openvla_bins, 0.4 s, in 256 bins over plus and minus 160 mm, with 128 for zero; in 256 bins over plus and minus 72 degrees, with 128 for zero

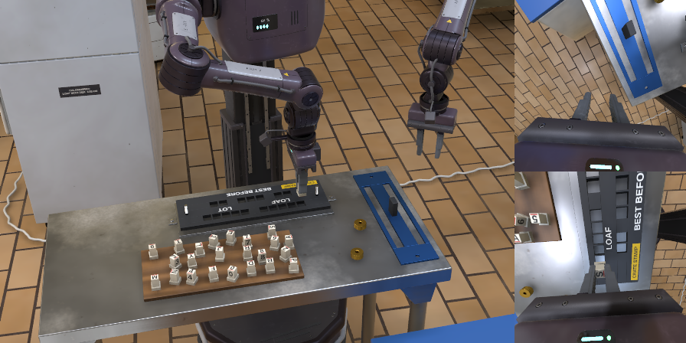R 110 35 1825, 4 83 56, -19 -54 82, 15. L 432 -51 1846, 4 83 55, -92 -18 34, 34. Base. Camera 1118, -4 -83 -55

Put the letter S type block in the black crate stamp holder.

130 141 137 128 128 128 0 128 128 128 128 128 128 79 128 128 128
